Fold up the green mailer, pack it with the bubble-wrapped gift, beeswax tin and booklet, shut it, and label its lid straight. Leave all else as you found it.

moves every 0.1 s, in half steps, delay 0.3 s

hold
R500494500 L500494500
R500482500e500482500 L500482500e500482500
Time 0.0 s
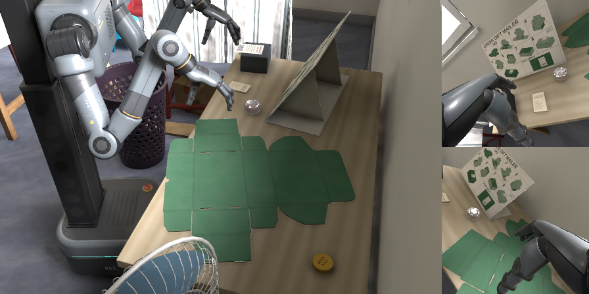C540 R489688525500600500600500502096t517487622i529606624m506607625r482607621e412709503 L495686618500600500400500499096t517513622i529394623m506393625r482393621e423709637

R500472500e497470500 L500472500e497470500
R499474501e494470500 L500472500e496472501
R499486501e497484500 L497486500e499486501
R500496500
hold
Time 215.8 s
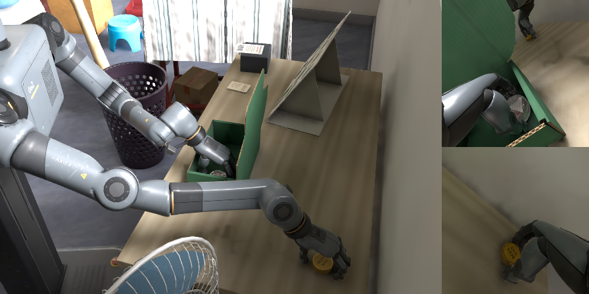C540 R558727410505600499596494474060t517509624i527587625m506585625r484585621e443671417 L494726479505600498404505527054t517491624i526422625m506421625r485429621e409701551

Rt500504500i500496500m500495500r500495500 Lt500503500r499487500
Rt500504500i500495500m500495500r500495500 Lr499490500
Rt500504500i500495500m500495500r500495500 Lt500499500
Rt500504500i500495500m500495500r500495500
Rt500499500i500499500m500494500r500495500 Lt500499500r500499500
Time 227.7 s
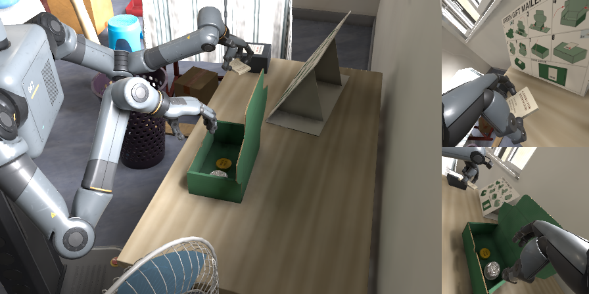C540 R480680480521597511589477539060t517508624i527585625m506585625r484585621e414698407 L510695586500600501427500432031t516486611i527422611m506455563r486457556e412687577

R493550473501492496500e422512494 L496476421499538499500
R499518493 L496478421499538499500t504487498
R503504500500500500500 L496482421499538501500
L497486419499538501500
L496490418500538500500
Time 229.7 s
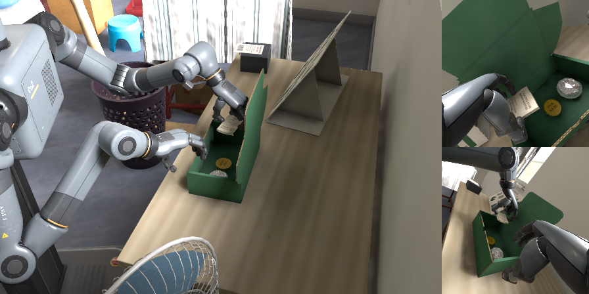C540 R474693466528594520577466553060t517508624i527585625m506585625r484585621e383705396 L505701512500600500410500543031t518486611i527422611m506455563r486457556e414693564

L500568508501498501500
L501570504
L500570500500500500500
L499566499
L499554501t501486497i499512497
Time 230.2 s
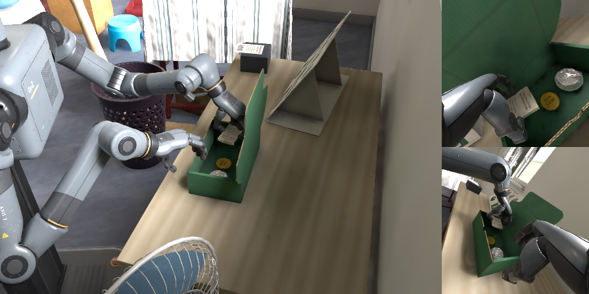C540 R474693466528594520577466553060t517508624i527585625m506585625r484585621e383705396 L505711513500600501410500543031t518486611i527422611m506455563r486457556e411696564

L499540501
L500532500
L500526500
L500516500
hold
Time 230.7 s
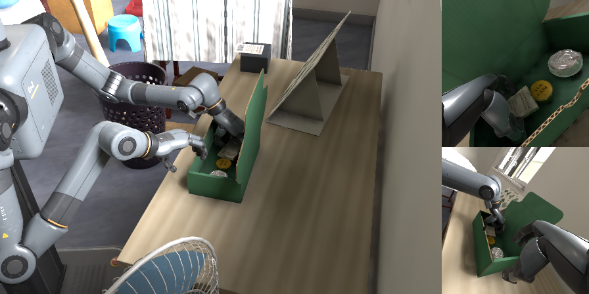C540 R474693466528594520577466553060t517508624i527585625m506585625r484585621e383705396 L505727513500600501410500543031t517486611i527422611m506455563r486457556e406699563

R500500500
hold
Lt502490499i499509498
L499500501t501497500i500503500
L500498500t500500501i500500501
L500494500t500501502i500499502
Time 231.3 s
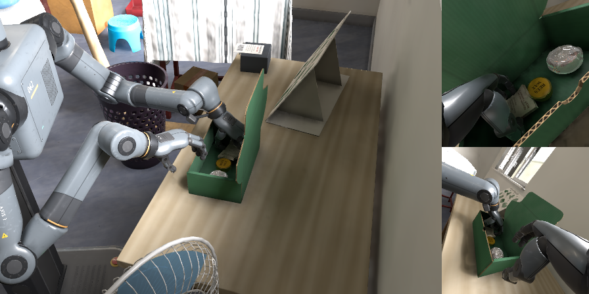C540 R473693466528594520577465553060t517508624i527585625m506585625r484585621e383705396 L505730513500600500410500543031t516486610i527422611m506455563r486457556e405700563

L500492500t500501502i500499503
Lt500501503i500499504
Lt500503506i500499505
Li500498505
Li500498503m500500501r500501501
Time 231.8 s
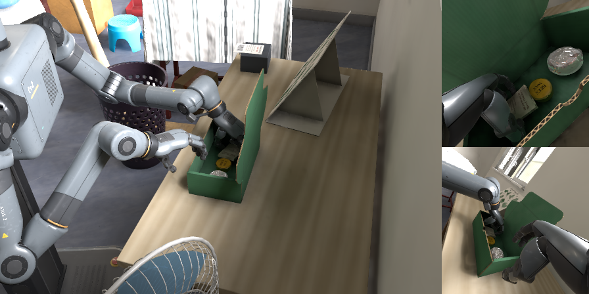C540 R474693466528594520577466553060t517508624i527585625m506585625r484585621e383705396 L505729513500600500410500543035t516488612i527419614m506455563r486457556e405699563

R500498500499500501500 L500494500t501501501i500498501m500501505r500501505
R504490504494508511500 L500472500t501501500i500498500r500501505
R510482510488518520500 L500444500i500498500m500500506r500501505
R511476511487522524500 L500418500m500500506r500501504
R508476511488522522500 L499402501t500501500m500500505r500501504e531476512
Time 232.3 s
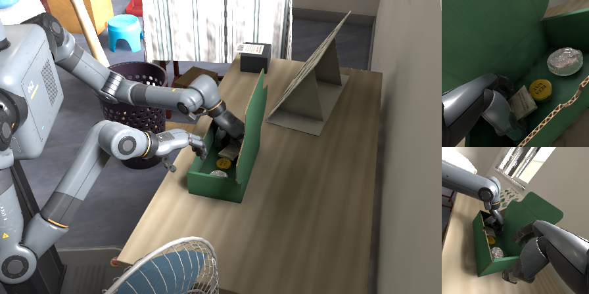C540 R474693466527595518578467553060t517508624i527585625m506585625r484585621e384705396 L505728513500600501410500543039t516491618i527416619m506456566r487458559e406699563

R503486506491514514500 L490398504499504499500m500500504r500501504
R500494500 L474404508496506493500
R500498497 L446422519492514486500
L420444530488520481500m500500501r500500501
L409456538486524477500
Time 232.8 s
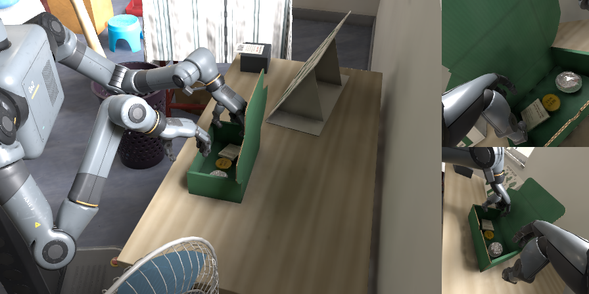C540 R475688468512599506590487541060t517508624i527585625m506585625r484585621e403703403 L503704514502600500410502544040t516492618i527415619m506456574r487459565e411695565

L415462538486524477500
L449478522
R500500497 L484494504497504497500
L501502499
hold
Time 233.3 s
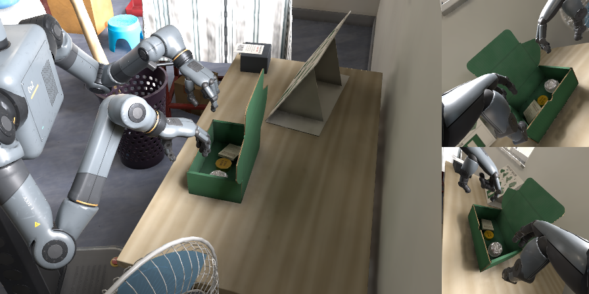C540 R475688468512599506590486541060t517508624i527585625m506585625r484585621e403703403 L483689522519597487422524558040t516492618i527415619m506456575r487460567e393699576

hold
hold
R499500501 L499500501
R499500501
hold
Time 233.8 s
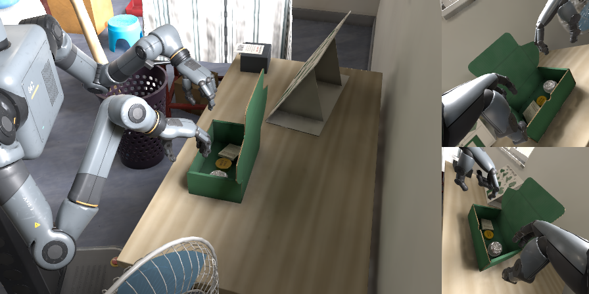C540 R475688468512599506590486541060t517508624i527585625m506585625r484585621e403703403 L483689521519597486423524559040t516492618i527415619m506456575r487460567e391699577

L499500501
hold
hold
B500500498
B500500492
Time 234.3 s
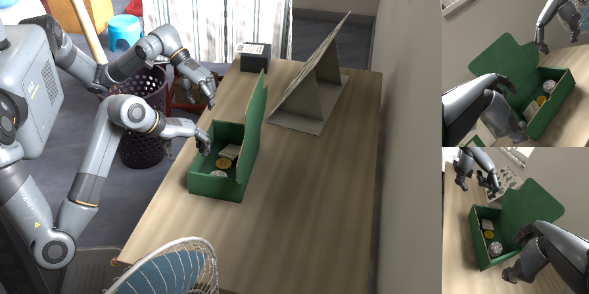C540 R475688468512599506590486541060t517508624i527585625m506585625r484585621e403703403 L483689522519597486423524559040t516492618i527415619m506456575r487460567e390699577

B499500482
B498500472
R499498496 L500500497 B498500463
B498500455
L500500497 B497500448
L500500497500502500500 B497500442
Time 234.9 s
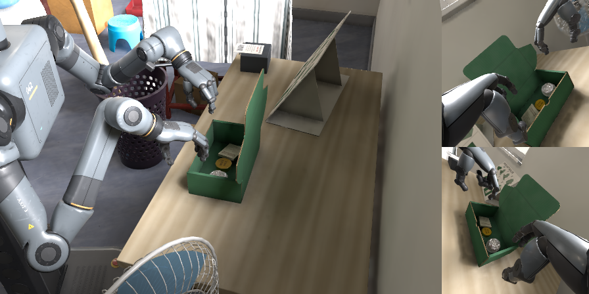C540 R474688464512599505591486538060t517508624i527585625m506585625r484585621e399703401 L484689518519597485425524561040t516492618i527415619m506456575r487460567e394699575

R499500499 B496500437
B496500431
R499500499 B496500426
B496500422
B495500420
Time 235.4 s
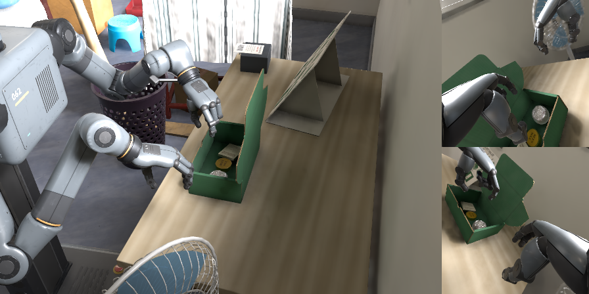C540 R465688438513599502597486518060t517508624i527585625m506585625r484585621e380703394 L486690489515597481440524576040t516492618i527415619m506456575r487460567e411699565

B495500419
B496500418
B496500419
L501500499 B496500421
B496500425
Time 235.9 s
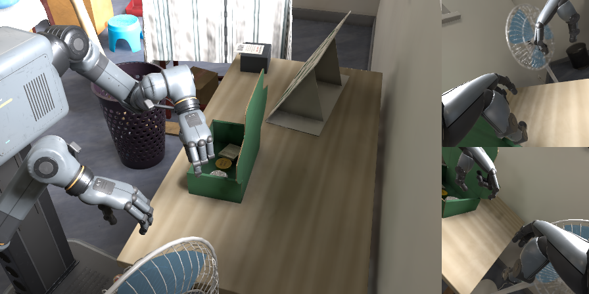C540 R445688408514599499598486488060t517508624i527585625m506585625r484585621e350703390 L480690450509597478465524591040t516492618i527415619m506456575r487460567e430699545

B496500428
B496500433
B496500439
B496500446
B497500453
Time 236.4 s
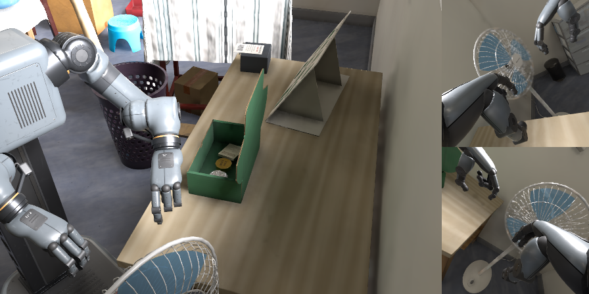C540 R417688385513599495591486460060t517508624i527585625m506585625r484585621e321703396 L463689415502597476493524597040t516492618i527415619m506456575r487460567e443699520

R501500501 L500500503 B498500461
L501500501 B498500470
B499500479
R501498501 L503500503 B499500488
R504500501 L503500503500498500500 B498500496
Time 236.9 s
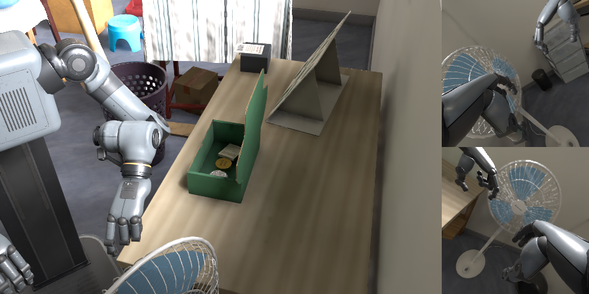C540 R394688375511599492581486443060t517508624i527585625m506585625r484585621e303703404 L445689395497597476513524596040t516492618i527415619m506456575r487460567e447699502

B490500500
B476500501
B461500500
R491492511 B450500500
B444500499
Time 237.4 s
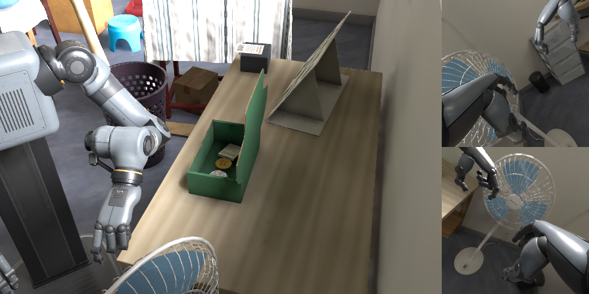C540 R390689374511599492579487440060t517508624i527585625m506585625r484585621e299703408 L441690392496597477516523596040t516492618i527415619m506456575r487460567e446699500

B444500499
B448500499
B456500499
B468500500
B483500500
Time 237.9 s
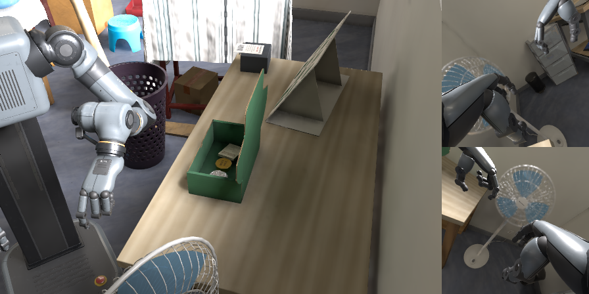C540 R375688398511599492579486440060t517508624i527585625m506585625r484585621e285703431 L427689416497597476516524596040t516492618i527415619m506456575r487460567e432699523

B495500503
B502500512
B504500526
B505500540
R503498506 L501498507 B505500551
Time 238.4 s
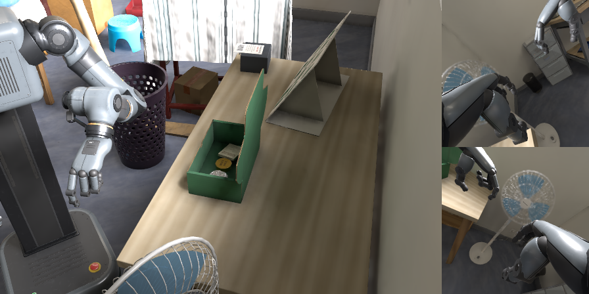C540 R367688411511599491579486440060t517508624i527585625m506585625r484585621e277703443 L419689429497597476516524596040t516492618i527415619m506456575r487460567e425699536

L503498506 B506501559
R503500500 B507501566
B508501571
B508501575
L500500503 B509501576
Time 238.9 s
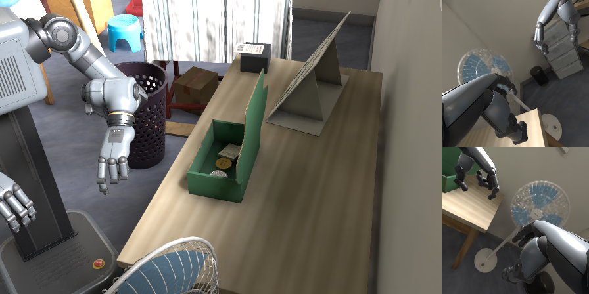C540 R386688416512599493587486452060t517508624i527585625m506585625r484585621e292703435 L434689442500597476501524597040t516492618i527415619m506456575r487460567e423699549

B509501575
B508501572
B507501567
B507501559
L499498499 B506501549
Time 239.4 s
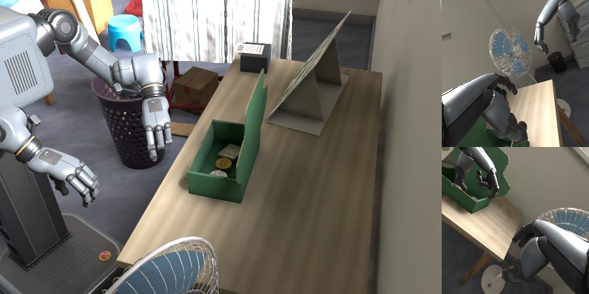C540 R414688432513599497596486476060t517508624i527585625m506585625r484585621e321703425 L454689469506597477476524594040t516492618i527415619m506456575r487460567e415699572

B504501538
B503500527
R497500497 L497500497 B502500515
R497500497
hold
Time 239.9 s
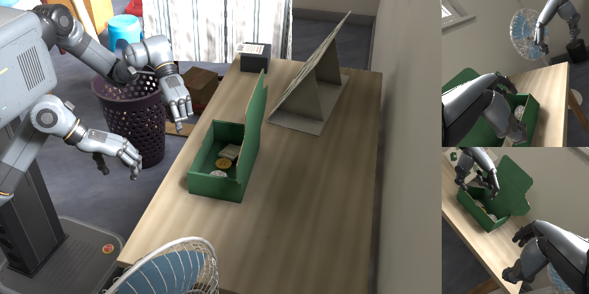C540 R436688453513599500599487500060t517508624i527585625m506585625r484585621e344703424 L466689499511597479454524586040t516492618i527415619m506456575r487460567e405699587

hold
hold
hold
hold
Lt501502501i500497502m500500503
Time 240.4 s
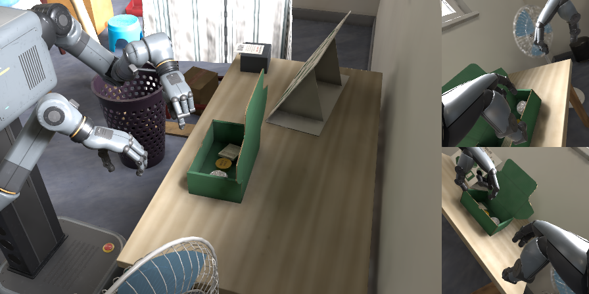C540 R438688455514599500599486502060t517508624i527585625m506585625r484585621e347703424 L466689501512597479452524585040t516492618i527415619m506456575r487460567e404699589

Lt500507504i501491505m500499518r500501511
Lt500514505i501486505m500480540r500490537
Lt500516503i501484502m500450544r498462552
Lt501513500i501491500m500440530r495436542
Li500496500m500455511r495443519
Li500498500r497471502
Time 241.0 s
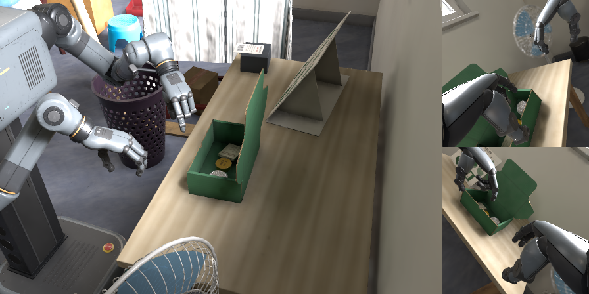C540 R438688455514599500599486502060t517508624i527585625m506585625r484585621e347703424 L467689501512597479452524585060t516503622i528403624m506449605r487459591e404699589

Lt500502500m500493500r499488498
hold
hold
Li500498499
R513504513501494499500t500505500i500496500m500495500r500495500 L515494513496500499500t500495502i500504501m500505500r500504500
